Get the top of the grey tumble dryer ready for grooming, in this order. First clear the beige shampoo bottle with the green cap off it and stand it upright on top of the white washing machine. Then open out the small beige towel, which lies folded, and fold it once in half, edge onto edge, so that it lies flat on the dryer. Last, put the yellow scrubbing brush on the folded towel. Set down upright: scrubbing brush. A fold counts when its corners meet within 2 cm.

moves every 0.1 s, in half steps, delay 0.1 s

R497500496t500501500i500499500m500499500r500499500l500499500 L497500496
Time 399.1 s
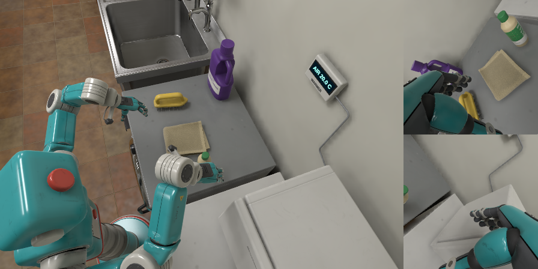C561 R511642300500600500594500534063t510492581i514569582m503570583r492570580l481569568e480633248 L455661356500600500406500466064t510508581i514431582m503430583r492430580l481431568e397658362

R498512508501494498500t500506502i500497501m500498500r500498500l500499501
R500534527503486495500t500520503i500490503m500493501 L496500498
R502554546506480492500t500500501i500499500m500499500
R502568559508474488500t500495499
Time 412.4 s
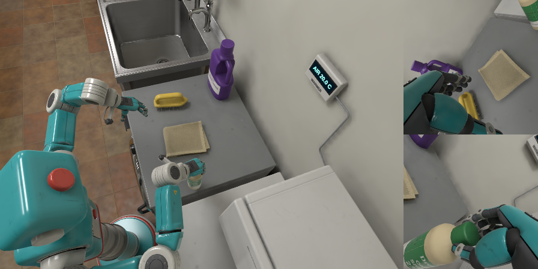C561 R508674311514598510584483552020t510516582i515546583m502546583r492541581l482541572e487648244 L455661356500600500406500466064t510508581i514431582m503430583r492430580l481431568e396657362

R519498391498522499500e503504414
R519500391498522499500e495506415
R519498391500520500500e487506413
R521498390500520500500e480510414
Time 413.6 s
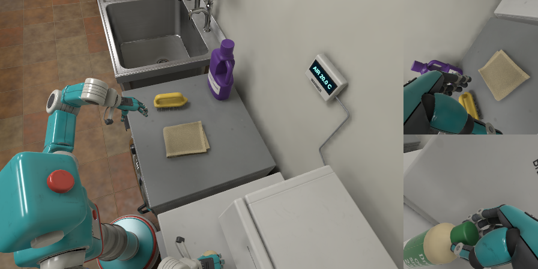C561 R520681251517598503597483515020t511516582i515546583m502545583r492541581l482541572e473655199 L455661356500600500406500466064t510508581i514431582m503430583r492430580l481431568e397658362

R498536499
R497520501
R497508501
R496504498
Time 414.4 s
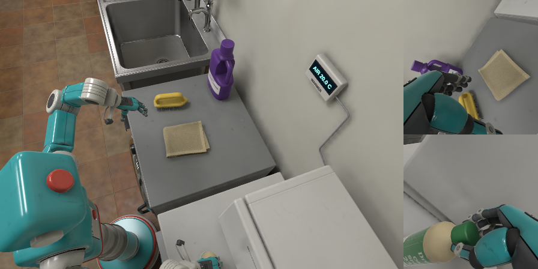C561 R520688250517598503597482515020t511516582i515546583m502545582r492541581l482541572e472658198 L454661356500600500406500466064t510508581i514431582m503430583r492430580l481431568e397658362

R499498497
hold
hold
hold
hold
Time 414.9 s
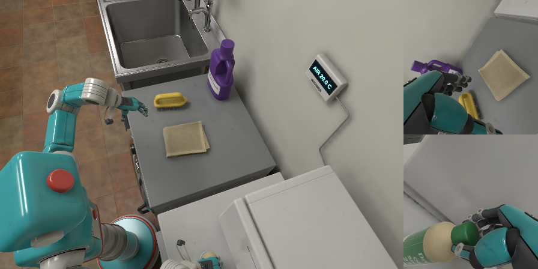C561 R520688250517598503597483515020t510516582i515546583m502545583r492541581l482541572e472658198 L455661356500600500406500466064t510508581i514431582m503430583r492430580l481431568e397658362

hold
R498498499 L496500498
hold
Rt503524490 Lt500499500i500501500m500501500r500501500l500501500
Rt501512497i498491498m501496499 Lt500488501i500512501m500512500r500512500l500509504
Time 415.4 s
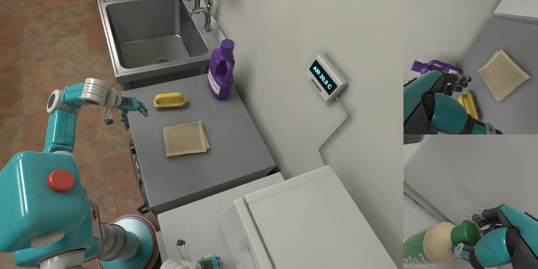C561 R520688250517598503597483515020t510516582i515546583m502546583r492541581l482541572e472658198 L455661356500600500406500466064t510508581i514431582m503430583r492430580l481431568e397658362

Rt500499500i500501500m500501500 Lt500486501i500514501
Rt500498500i500502500m500502500r500503500l500503500 Lt500488500i500512500m500512500r500511500l500508503
Rt500496500i501504500m500504500r500505500l500505500 Lt500490500i500510500m500511500r500511500l500509501
Rt500489500i500511500m500511500r500514500l500514500 Li500502500m500503500r500507500
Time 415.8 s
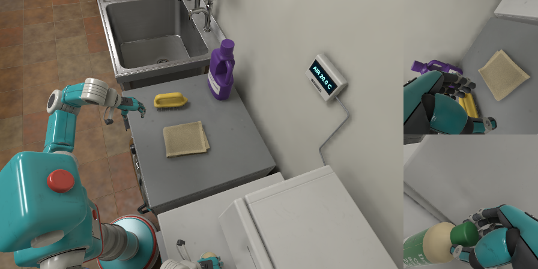C561 R520688250517598503597483515025t510513582i515549583m502548583r492543581l482544572e472658198 L455661356500600500406500466037t510493582i514447583m503445583r492445580l481443572e397658362

Rt500485500i499518499m500514500r500519500l500519498 Lt502476494i500512498m500509498r500506500l500506500
Rt500489500i499517499l500514498 Lt501490498i500506499m500503499
Ri499505500 Lt502476491i500516496m500509498
Ri499497500 Lt499511502i500496501m500499501
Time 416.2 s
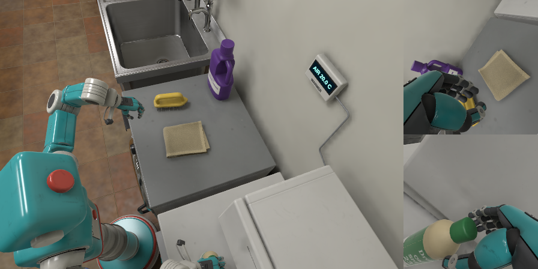C561 R520688250517598503597483515054t510500582i515567582m502561583r492561581l481561571e472658198 L455661356500600500406500466014t511477580i514455582m503451582r492450580l481449572e397658362

Rl500501500
Lm500497501
Ri500499500
hold
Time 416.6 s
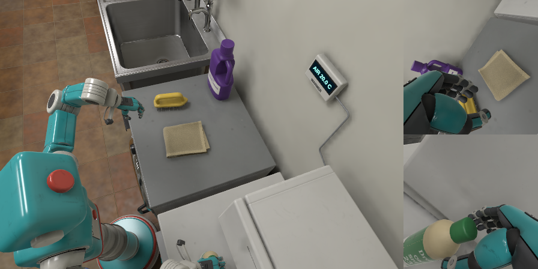C561 R520688250517598503597483515053t510499582i514562583m502562583r492562581l481563571e472658198 L455661356500600500406500466025t510486582i514451583m503451583r492451580l481449572e397658362

hold
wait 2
L507510499500502500500
L524526501500506500500
R495484497 L544542502500508500500
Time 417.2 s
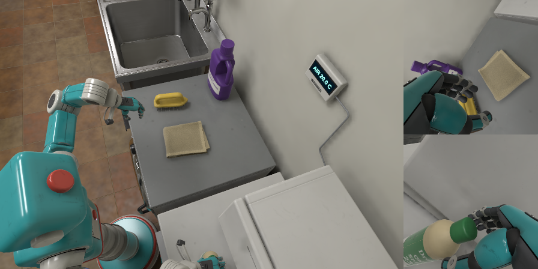C561 R520688250517598503597483515053t510499582i514562583m502562583r492562581l481562571e472658198 L456662356500600500406500467027t510488582i514451583m503451582r492451580l481449572e399660362

R490458497 L556554504500510500500
R476438508499498502500 L564558503501512498500
R457428523498494504500 L564560503501512498500
R441438542497488505500 L564560503500512500500
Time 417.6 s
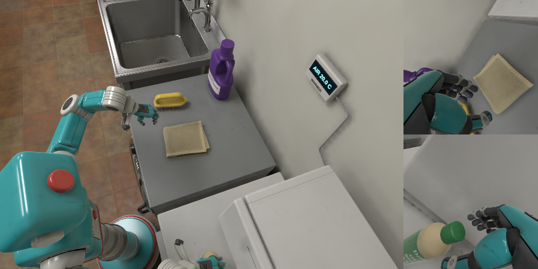C561 R518680251517599503597483515053t510499582i514562583m502562583r492562581l481562571e472656198 L467672357500600500404500473027t510488582i514451583m503451582r492451580l481449572e406666363

R429456558499482506500 L563560504500512500500
R428468564499482506500 L564560503500512500500
R432474560498484508500 L564560503501512498500
R444480550499486506500e522470542 L564558503501512498500
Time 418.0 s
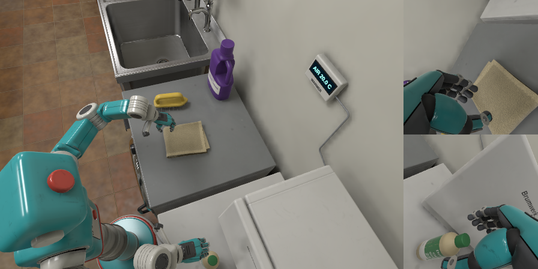C561 R502669264512599503595488527053t510499582i514562583m502562583r492562581l481562571e478649206 L483687358500600500401500483027t510488582i514451583m503451582r492451580l481449572e419676359

R454484539500488504500 L564558503500512500500
R471490523498494504500 L564558503500512500500
R487494509499498502500 L564558503501512498500
R496498500 L560554501501510498500
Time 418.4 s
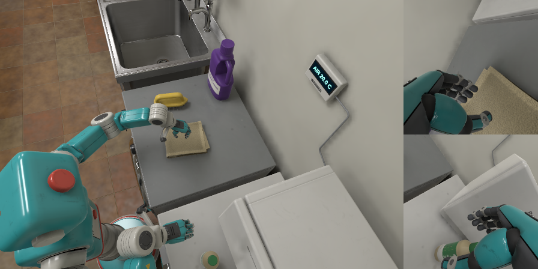C561 R495667271508600503594491533053t510499582i514562583m502562583r492562581l481562571e480645211 L495698359500600499400500491027t510488582i514451583m503451582r492451580l481449572e427680355

L555550501500510500500
L545542500500508500500
L533532501501506498500
L520520501501504498500
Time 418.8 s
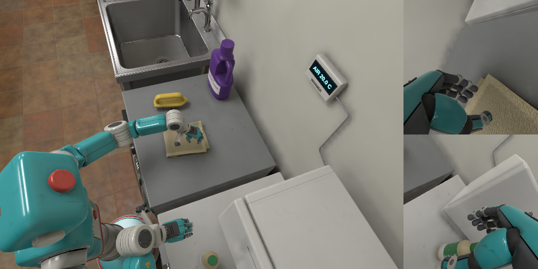C561 R494667271508600503594491534053t510499582i514562583m502562583r492562581l481562571e480645212 L509710359500600500400500499027t510488582i514451583m503451582r492451580l481449572e440680347

hold
hold
hold
hold
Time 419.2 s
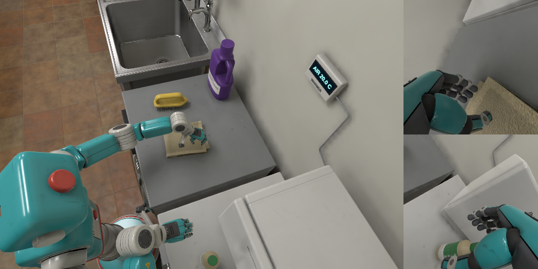C561 R494667271508600503594491534053t510499582i514562583m502562583r492562581l481562571e480645211 L511712360500600500400500500027t510488582i514451583m503451582r492451580l481449572e442680346

hold
hold
R497500501 L493496496
L491496496
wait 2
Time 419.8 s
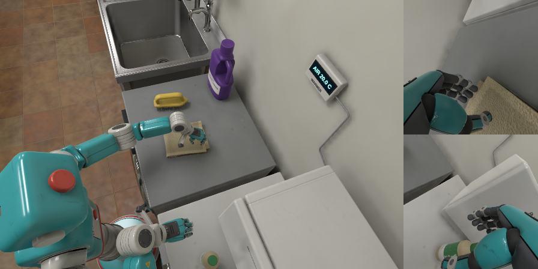C561 R494667271508600503594491534053t510499582i514562583m502562583r492562581l481562571e480645212 L510712360500600500400500500027t510488582i514451583m503451582r492451580l481449572e441680346

hold
L499506497
L498516499
L498524499500502500500
L498528499
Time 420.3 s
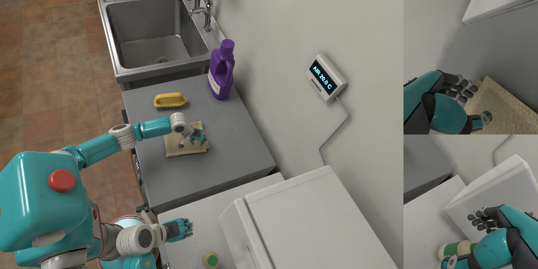C561 R494667271508600503594491534053t510499582i514562583m502562583r492562581l481562571e480645212 L511714360500600500400500500027t510488582i514451583m503451582r492451580l481449572e442681345

L500528500500502500500
L498528499
L496520498
L495512497
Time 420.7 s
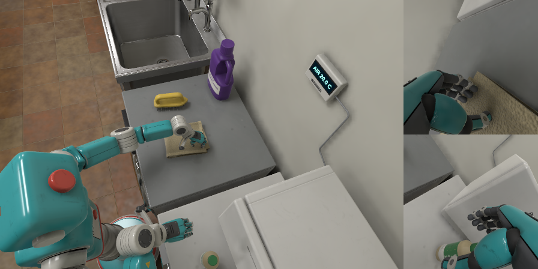C561 R494667271508600503594491534053t510499582i514562583m502562583r492562581l481562571e480645212 L511721360500600500400500502027t510488582i514451583m503451582r492451580l481449572e444682343

hold
hold
hold
Lt500496501i500506500m500504501r500505500l500506500
hold
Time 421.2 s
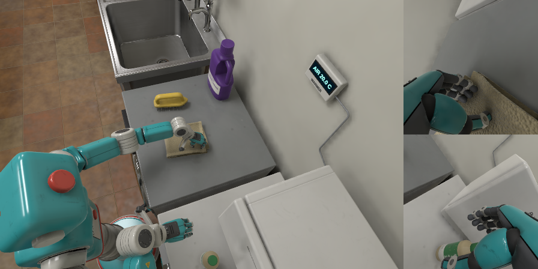C561 R494667271508600503594491534053t510499582i514562583m502562583r492562581l481562571e480645212 L511722360500600500400500502027t510487582i514451583m503451582r492451580l481449572e444682343

R497498501 Lt500495500i500506500m500505500r500506500l500506500
Lt500493500i500507500m500506500r500506500l501505500
Li500507500m500506500r500506500l501505500
Lt500493500i500508500m500506500r500506500l500505500
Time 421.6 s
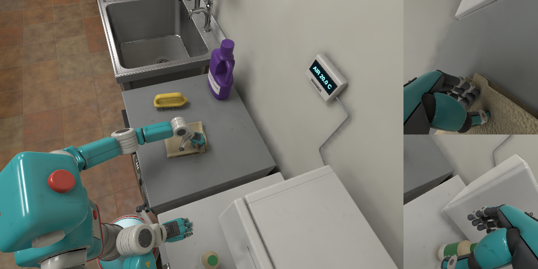C561 R494667271508600503594491534053t510499582i514562583m502562583r492562581l481562571e480645212 L511722360500600500400500502015t510483583i514459584m503458583r492459581l482458572e444682343

Lt500492499i500508499m500506499r500506500l500505500
Lt500491499i500509498m500507499r500506499l500505500
Lt500491499i500509497m500506499r500506499l500505500
Lt500492500m500506500r500506499l500505500
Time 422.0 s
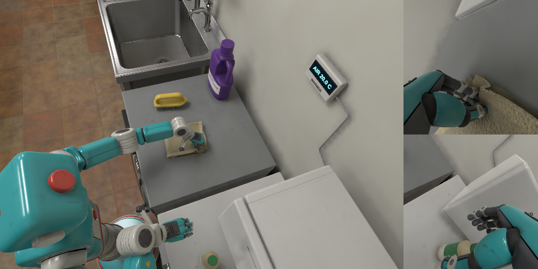C561 R494667271508600503594491534053t510499582i514562583m502562583r492562581l481562571e480645212 L511722360500600500400500502003t510478583i514466583m503464583r492465580l482464572e444682343

Lt500493499m500506499r500505500l500505500
Lt500496498m500506499r500505500l501505500
Lm500506499
hold
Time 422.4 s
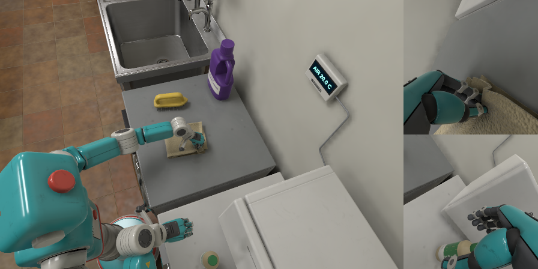C561 R494667271508600503594491534053t510499582i514562583m502562583r492562581l481562571e480645212 L511722360500600500400500502002t509479584i515468582m502467584r491470581l482469572e444682343

Lt501486496i499502499m501503498
Lt503476492i499506497m501505496
Lt504469486i498510495m502507495
Lt504469484i498512494
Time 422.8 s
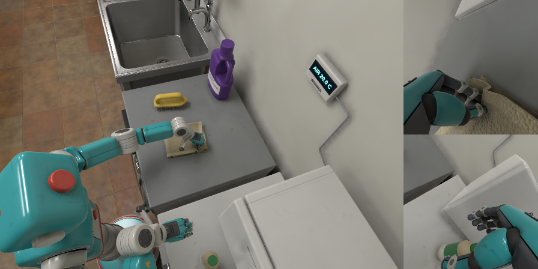C561 R494667271508600503594491534053t510499582i514562583m502562583r492562581l481562571e480645212 L511722360500600500400500502000t509476583i515467583m501468583r491472580l483470572e444682343

hold
Lt504470485
Li498513493
hold
Li498514493m502509495
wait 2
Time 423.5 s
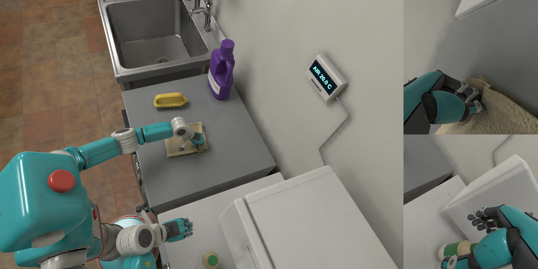C561 R494667271508600503594491534053t510499582i514562583m502562583r492562581l481562571e480645212 L511722360500600500400500502000t509475583i515466583m502467584r491472580l483470572e444682343

hold
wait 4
L494488499
L488468501
L485454504
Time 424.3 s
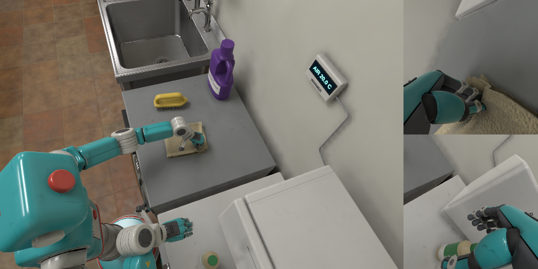C561 R495667271508600503594491534053t510499582i514562583m502562583r492562581l481562571e480645212 L511720360500600500400500502000t510475583i515467583m504467584r491472580l483470572e443682344

L484450505
L487460504
L491478500
hold
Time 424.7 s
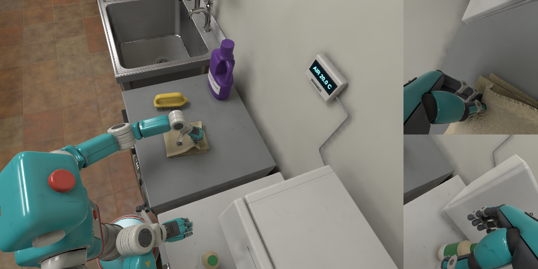C561 R494667271508600503594491534053t510499582i514562583m502562583r492562581l481562571e480644212 L509712362500600500400500502000t510475583i515466583m504467584r491472580l483470572e440680347

hold
hold
hold
R496508507507498504500t500496500i500505500m500505500r500505500l500504498 L487472494499506493500
R498518517516498508500 L479444488496512487500
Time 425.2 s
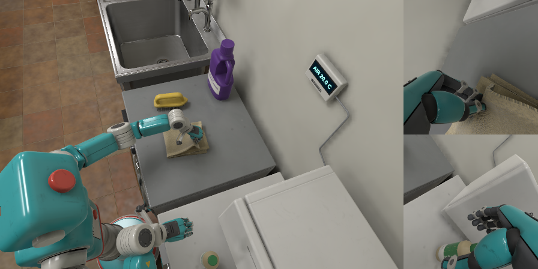C561 R494667271508600503594491534053t510499582i514562583m502562583r492562581l481562571e480644212 L509711362500600500400500502000t510475583i515466583m504467584r491472580l483470572e440680347

R496524525521498511500 L472422484494516481500
R496528531525496512500 L469410482494518477500
R496530534527496513500 L467404481492520476500
R497530532527496513500 L468404479490520475500
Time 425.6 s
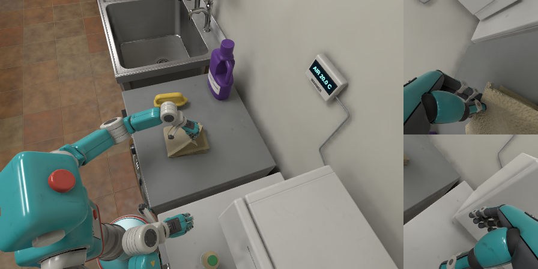C561 R494672278499598520593494535061t510495582i514567583m502567583r492567581l482565569e481650212 L504694358515599495402516514000t510475583i515466583m504467584r491472580l483470572e431679354

R497530532527496513500 L468404479492520476500e478478518
R497532532527496513500 L468404479492520476500
R497532532527496513500 L469404482492520476500
R497532532527496513500 L472402484492520476500
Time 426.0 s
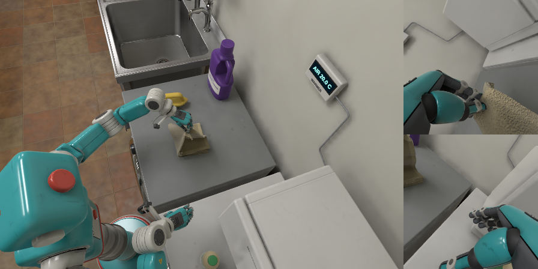C561 R494679286489592538593496537062t510495582i514567583m502567583r492567581l482566569e482657212 L498673354531594485410534526000t510475583i515466583m504467584r491472580l483470572e427674357

R497532532527496513500 L472402484492518476500
R497532532527496513500 L473404482492518476500
R496532531527496513500 L475404483492520476500
R496532531527496513500 L475404483492520476500
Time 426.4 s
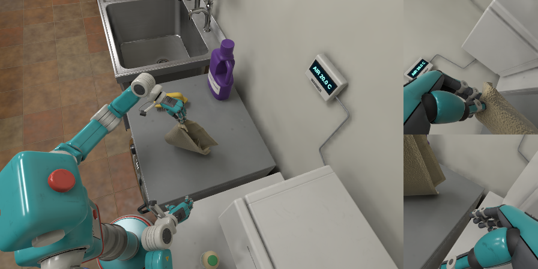C561 R493685293480582553592498539062t510495582i514567583m502567583r492567581l482566569e483662213 L493655352542587476420548534000t510475583i515466583m504467584r492472580l483470572e428670358

R496530530525496512500 L476410486493518479500
R497526528521496512500 L478420487494516481500
R496520521518498509500 L483436489495512484500
R497514514514498507500 L487452491496508487500
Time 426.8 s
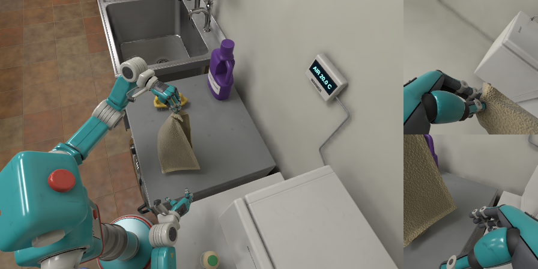C561 R493692301470568567591500542062t510495582i514567583m502567583r492567581l482566569e483671216 L488634348553577465435563542000t510475583i515465583m504467584r492472580l483470572e433661357

R496508507 L492474494
L496490496499502497500
hold
hold
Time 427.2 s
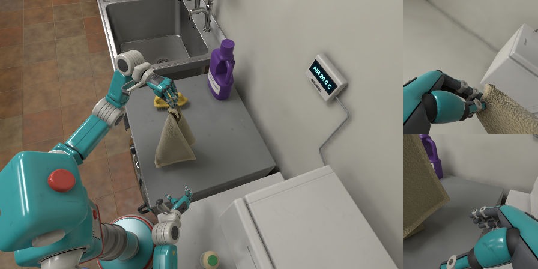C561 R492693302468564569591500542062t510495582i514567583m502567583r492567581l482566569e482673217 L487630348555574462439567543000t510474583i515465583m504467584r492472580l483470572e433659357

hold
hold
L499500497
L500500496
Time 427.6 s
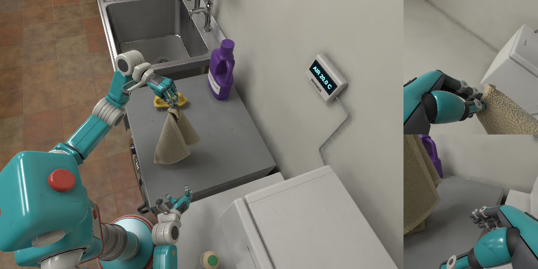C561 R492693302468564569591500542062t510495582i514567583m502567583r492567581l482566569e482673216 L487630348555574462439567543000t510474583i515465583m504467584r492472580l483470572e433659357

hold
L497500496
hold
hold
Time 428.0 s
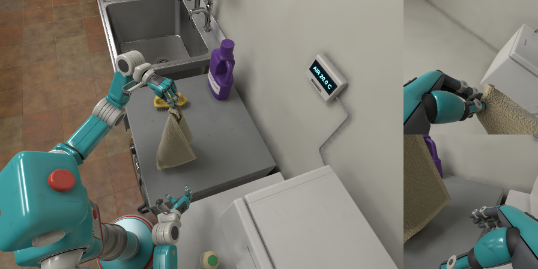C561 R493693302468564569591500542062t510495582i514567583m502567583r492567581l482566569e482673216 L488630347555574462439567543000t510474583i515465583m504467584r492472580l483470572e433659357

hold
hold
hold
hold
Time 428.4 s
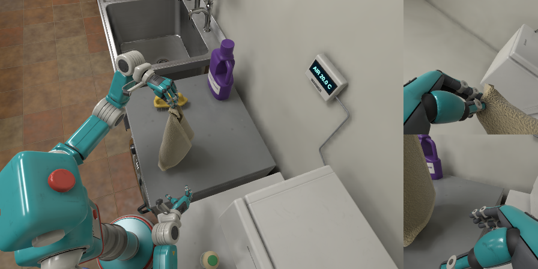C561 R493693302468564569591500542062t510495582i514567583m502567583r492567581l482566569e482673216 L488630348555574462439567543000t510474583i515465583m504467584r492472580l483470572e433659357

hold
hold
hold
hold
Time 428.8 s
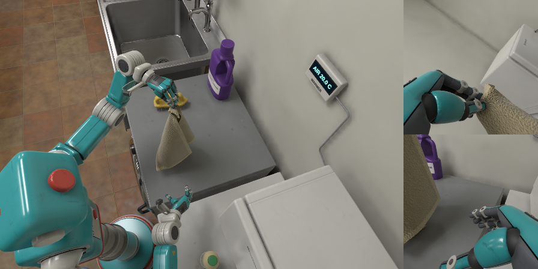C561 R493693302468564569591500542062t510495582i514567583m502567583r492567581l482566569e482673216 L488630348555574462439567543000t510474583i515465583m504467584r492472580l483470572e433659357

hold
hold
hold
hold
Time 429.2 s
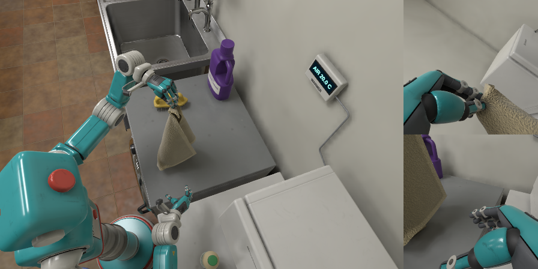C561 R493693302468564569591500542062t510495582i514567583m502567583r492567581l482566569e482673216 L488630348555574462439567543000t510474583i515465583m504467584r492472580l483470572e433659357

hold
hold
hold
hold
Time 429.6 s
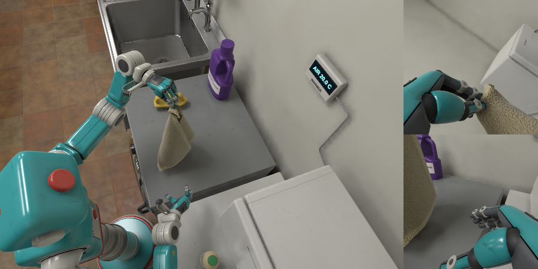C561 R493693302468564569591500542062t510495582i514567583m502567583r492567581l482566569e482673216 L488630348555574462439567543000t510474583i515465583m504467584r492472580l483470572e433659357

hold
hold
hold
hold
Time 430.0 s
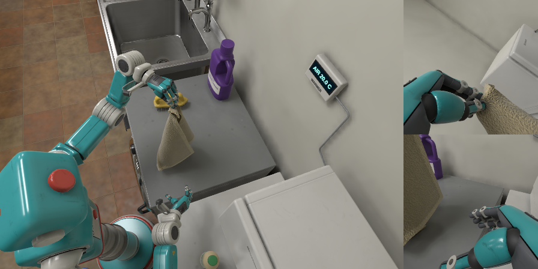C561 R493693302468564569591500542062t510495582i514567583m502567583r492567581l482566569e482673216 L488630348555574462439567543000t510474583i515465583m504467584r492472580l483470572e433659357

hold
hold
hold
hold
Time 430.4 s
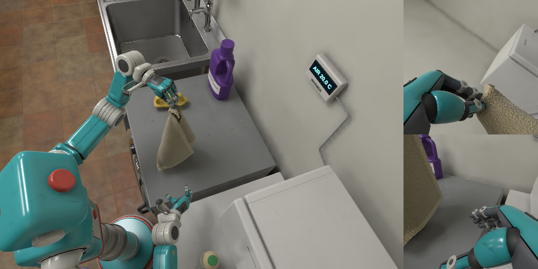C561 R493693302468564569591500542062t510495582i514567583m502567583r492567581l482566569e482673216 L488630348555574462439567543000t510474583i515465583m504467584r492472580l483470572e433659357

hold
hold
hold
hold
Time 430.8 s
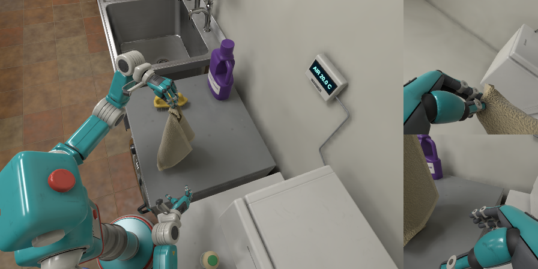C561 R493693302468564569591500542062t510495582i514567583m502567583r492567581l482566569e482673216 L488630348555574462439567543000t510474583i515465583m504467584r492472580l483470572e433659357

hold
hold
hold
hold
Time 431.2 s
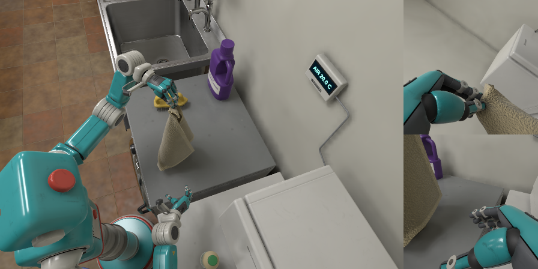C561 R493693302468564569591500542062t510495582i514567583m502567583r492567581l482566569e482673216 L488630348555574462439567543000t510474583i515465583m504467584r492472580l483470572e433659357

hold
hold
hold
hold
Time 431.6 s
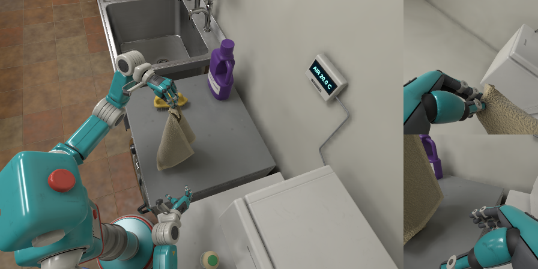C561 R493693302468564569591500542062t510495582i514567583m502567583r492567581l482566569e482673216 L488630348555574462439567543000t510474583i515465583m504467584r492472580l483470572e433659357

hold
hold
hold
hold
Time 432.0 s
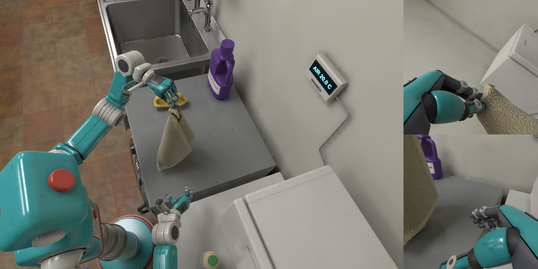C561 R493693302468564569591500542062t510495582i514567583m502567583r492567581l482566569e482673216 L488630348555574462439567543000t510474583i515465583m504467584r492472580l483470572e433659357

hold
hold
hold
hold
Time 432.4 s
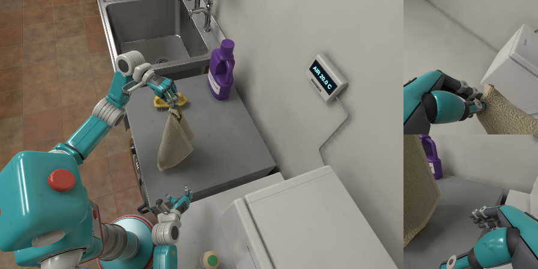C561 R493693302468564569591500542062t510495582i514567583m502567583r492567581l482566569e482673216 L488630348555574462439567543000t510474583i515465583m504467584r492472580l483470572e433659357

hold
hold
hold
hold
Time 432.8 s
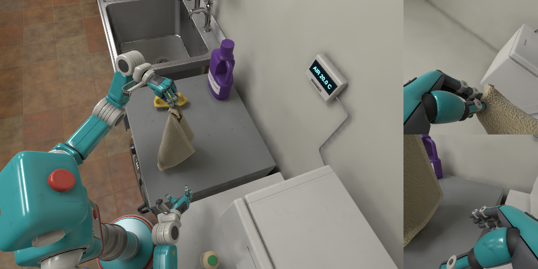C561 R493693302468564569591500542062t510495582i514567583m502567583r492567581l482566569e482673216 L488630348555574462439567543000t510474583i515465583m504467584r492472580l483470572e433659357

hold
hold
hold
hold
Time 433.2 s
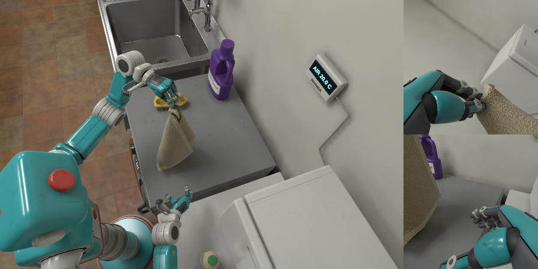C561 R493693302468564569591500542062t510495582i514567583m502567583r492567581l482566569e482673216 L488630348555574462439567543000t510474583i515465583m504467584r492472580l483470572e433659357

hold
hold
R504500500500498500500 L493498492500508500500
R511502501500494500500e505488507 L488496487500518500500
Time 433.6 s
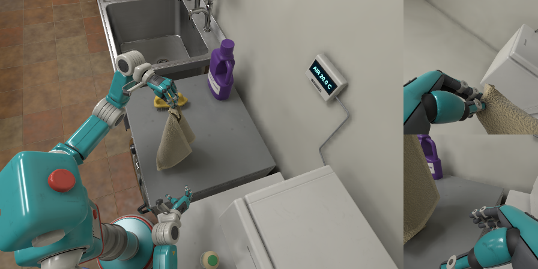C561 R493693302467564569591500542062t510495582i514567583m502567583r492567581l482566569e482673216 L488630347555574461439567543000t510474583i515465583m504467584r492472580l483470572e433659357

R514504503500492500500e507484508 L484496483498526499500
R519504503500492500500 L481494479498528499500
R521504504500492500500 L482494478498530499500
R519504503500490500500 L482494478499532497500
